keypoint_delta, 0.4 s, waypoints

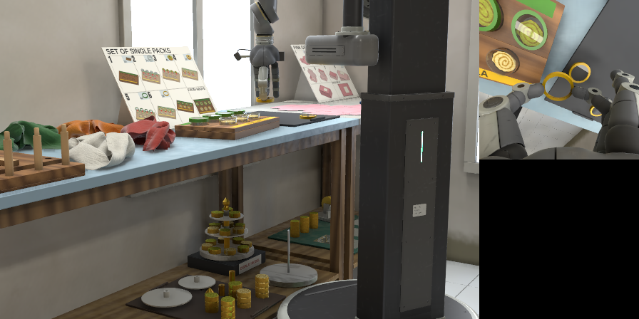R 83 181 2276, 1 100 5, 12 -6 99, 48, tips 0 -39 161, 30 101 173, 0 33 160, -30 101 173. Base. Camera 277, 0 17 99, 100 1 0

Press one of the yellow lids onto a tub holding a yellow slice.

R463501411502501525507498494t500505498i500500500m500494498r500500500 B500500500
